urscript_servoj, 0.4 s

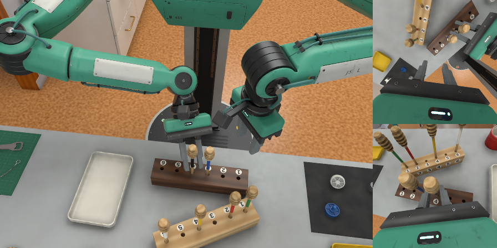R joints 84 23 -106 118 -151 73 -89, 557 17 89, 67 23 -71, 33 -94 0, 24. L joints 98 37 -93 106 98 -90 12, 554 135 213, -1 0 -100, -83 -55 1, 40. Torso joints 674. Camera 960 53 786, -60 -8 -80, -12 99 0
servoj([1.4645, 0.4016, -1.8507, 2.0641, -2.6279, 1.2707, -1.5466]) # right
rq_move(200) # right
servoj([1.7169, 0.6388, -1.6257, 1.8421, 1.7031, -1.5720, 0.2145]) # left
rq_move(163) # left
set_torso([0.674])

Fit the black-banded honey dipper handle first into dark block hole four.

servoj([1.4759, 0.4138, -1.8457, 2.1047, -2.6205, 1.2957, -1.5372]) # right
